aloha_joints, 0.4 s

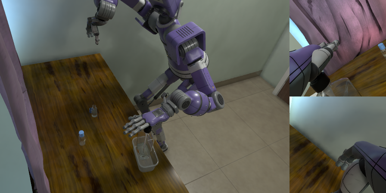R joints 159 13 -108 91 107 -115 150, 487 -75 302, 0 0 -100, 14 -99 0, 63, tips 15 8 124, 21 86 126, 4 86 126, -13 86 122. L joints 12 47 43 121 52 -55 6, 470 476 156, 46 7 -88, -88 -11 -47, 30, tips 56 -104 75, 27 -143 96, 4 -154 102, -17 -144 97. Torso joints 328. Camera 836 1012 958, -41 -61 -67, -88 46 12
[0.203, 0.818, 0.747, 2.113, 0.906, -0.961, 0.110, 0.31, 0.056, -0.104, 0.075, 0.027, -0.143, 0.096, 0.004, -0.154, 0.102, -0.017, -0.144, 0.097, 2.779, 0.226, -1.880, 1.595, 1.873, -2.005, 2.615, 0.65, 0.015, 0.008, 0.124, 0.021, 0.086, 0.126, 0.004, 0.086, 0.126, -0.013, 0.086, 0.122, 0.328]

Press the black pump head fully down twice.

[0.209, 0.824, 0.756, 2.116, 0.917, -0.975, 0.121, 0.31, 0.056, -0.103, 0.075, 0.027, -0.144, 0.096, 0.004, -0.154, 0.102, -0.017, -0.144, 0.097, 2.779, 0.224, -1.880, 1.592, 1.873, -2.006, 2.613, 0.65, 0.015, 0.008, 0.124, 0.021, 0.087, 0.125, 0.004, 0.086, 0.125, -0.013, 0.086, 0.122, 0.328]
